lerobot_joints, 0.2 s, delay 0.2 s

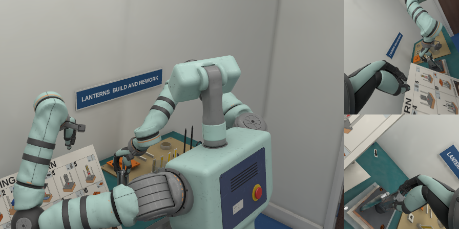R joints 121 43 -106 126 -145 85 -84, 444 -38 122, 2 0 -100, 100 -4 2, 19, tips 13 23 104, 20 55 105, 6 55 105. L joints 60 52 8 123 139 -132 59, 426 200 324, 10 -14 -99, -58 80 -17, 9, tips 13 -29 105, 18 -50 105, 4 -50 106. Torso joints 202. Base. Camera -573 1013 957, 57 -73 -39, -78 -63 5
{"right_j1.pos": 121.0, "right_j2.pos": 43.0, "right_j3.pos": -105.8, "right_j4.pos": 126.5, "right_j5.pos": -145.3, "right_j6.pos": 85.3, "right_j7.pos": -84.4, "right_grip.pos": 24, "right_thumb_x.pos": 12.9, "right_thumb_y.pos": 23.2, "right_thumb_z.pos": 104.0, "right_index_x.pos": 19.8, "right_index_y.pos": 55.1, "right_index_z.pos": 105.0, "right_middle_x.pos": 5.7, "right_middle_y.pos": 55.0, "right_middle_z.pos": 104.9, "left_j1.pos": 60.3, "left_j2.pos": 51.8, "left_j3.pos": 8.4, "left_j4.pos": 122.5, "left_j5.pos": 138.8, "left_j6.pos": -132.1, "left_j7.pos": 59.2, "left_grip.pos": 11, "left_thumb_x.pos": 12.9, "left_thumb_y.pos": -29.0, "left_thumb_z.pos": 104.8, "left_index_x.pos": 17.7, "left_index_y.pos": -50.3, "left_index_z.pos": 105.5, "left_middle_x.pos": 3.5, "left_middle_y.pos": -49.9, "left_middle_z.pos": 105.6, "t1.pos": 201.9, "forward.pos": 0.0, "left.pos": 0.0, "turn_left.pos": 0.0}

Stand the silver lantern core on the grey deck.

{"right_j1.pos": 120.2, "right_j2.pos": 42.2, "right_j3.pos": -106.3, "right_j4.pos": 126.3, "right_j5.pos": -146.5, "right_j6.pos": 85.4, "right_j7.pos": -83.6, "right_grip.pos": 6, "right_thumb_x.pos": 14.6, "right_thumb_y.pos": 41.9, "right_thumb_z.pos": 97.5, "right_index_x.pos": 18.2, "right_index_y.pos": 45.8, "right_index_z.pos": 102.1, "right_middle_x.pos": 4.7, "right_middle_y.pos": 45.0, "right_middle_z.pos": 100.9, "left_j1.pos": 60.3, "left_j2.pos": 51.8, "left_j3.pos": 8.4, "left_j4.pos": 122.5, "left_j5.pos": 138.8, "left_j6.pos": -132.1, "left_j7.pos": 59.2, "left_grip.pos": 10, "left_thumb_x.pos": 12.9, "left_thumb_y.pos": -29.0, "left_thumb_z.pos": 104.9, "left_index_x.pos": 17.7, "left_index_y.pos": -50.4, "left_index_z.pos": 104.9, "left_middle_x.pos": 3.6, "left_middle_y.pos": -49.8, "left_middle_z.pos": 105.6, "t1.pos": 201.9, "forward.pos": 0.1, "left.pos": 0.1, "turn_left.pos": 0.0}
